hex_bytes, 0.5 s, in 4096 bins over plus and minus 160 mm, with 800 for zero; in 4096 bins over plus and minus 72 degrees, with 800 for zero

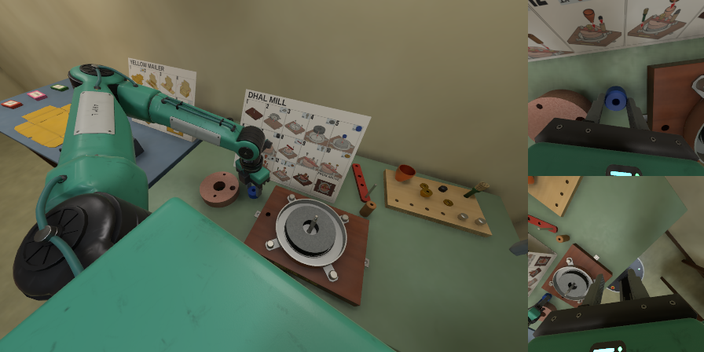R 367 246 56, 0 100 0, 45 0 -89, 44. L -38 512 371, 0 100 0, 72 0 -69, 41. Base. Camera 546, 0 76 65, 100 0 0

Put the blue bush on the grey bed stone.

7FC7FD7FE80080080098780F98F5A77FE7FC800B80800800800
